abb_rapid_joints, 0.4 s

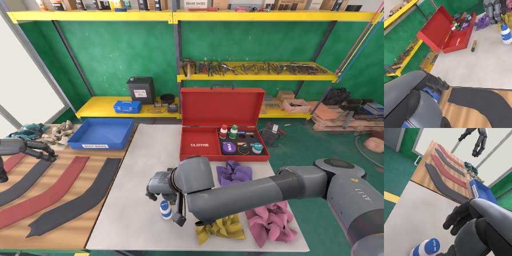R joints 53 42 -77 139 37 -66 39, 330 95 970, 0 -1 -100, 36 93 0, 43, tips 17 17 124, 26 76 124, 6 76 125, -13 40 66. L joints -18 62 42 106 98 -93 -47, 393 531 1055, 0 1 -100, -69 72 1, 96, tips 17 13 122, 29 -106 123, 6 -107 125, -18 -107 121. Torso joints 700. Base. Head 0 42. Camera 134 1 1461, 74 0 -67, 0 -100 0
T_ROB_R: MoveAbsJ [53.4,41.7,-77.1,138.8,37.1,-65.6,39.3], vmax, fine, tool0;
T_ROB_R: g_MoveTo 42.7;
T_ROB_R: Set_thumb [16.7,17.1,123.9];
T_ROB_R: Set_index [26.2,76.4,124.5];
T_ROB_R: Set_middle [5.6,76.2,124.7];
T_ROB_R: Set_ring [-13.1,40.0,66.4];
T_ROB_L: MoveAbsJ [-17.7,62.3,42.1,106.0,97.7,-93.4,-46.5], vmax, fine, tool0;
T_ROB_L: g_MoveTo 96.0;
T_ROB_L: Set_thumb [16.9,12.7,121.9];
T_ROB_L: Set_index [29.1,-106.0,123.5];
T_ROB_L: Set_middle [5.6,-107.0,124.6];
T_ROB_L: Set_ring [-18.0,-107.0,121.0];
Set_torso [699.7];
Set_base [0.0,0.0,0.0];
Set_head [0.1,42.1];

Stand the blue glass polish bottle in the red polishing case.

T_ROB_R: MoveAbsJ [51.9,41.7,-78.4,138.2,34.7,-64.2,38.9], vmax, fine, tool0;
T_ROB_R: Set_thumb [16.8,17.0,124.0];
T_ROB_R: Set_index [26.6,76.6,124.5];
T_ROB_R: Set_middle [5.6,76.1,124.7];
T_ROB_R: Set_ring [-13.1,40.0,66.5];
T_ROB_L: Set_thumb [16.8,12.6,122.0];
T_ROB_L: Set_middle [5.6,-106.9,124.6];
Set_base [-0.1,0.0,0.0];
Set_head [0.0,42.0];
